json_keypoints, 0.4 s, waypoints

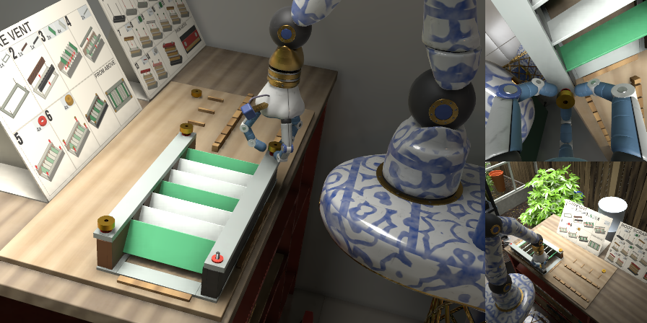R 338 14 85, 0 1 -100, 55 -84 -1, 30, tips 0 -23 132, 20 11 132, -20 11 132. Camera 147 1092 707, 19 -84 -51, -96 -28 9
{"arm": {"points": [337.8, 13.0, 205.4, 324.1, 34.5, 85.6, 351.2, -7.1, 85.3], "thumb": [0.0, -23.1, 132.4], "index": [19.6, 11.3, 132.5], "middle": [-19.6, 11.4, 132.3]}}

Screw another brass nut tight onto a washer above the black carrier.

{"arm": {"points": [337.3, 13.5, 206.2, 311.8, 16.1, 86.3, 362.0, 11.4, 86.1], "thumb": [0.0, -23.3, 132.5], "index": [19.7, 11.4, 132.6], "middle": [-19.6, 11.5, 132.2]}}
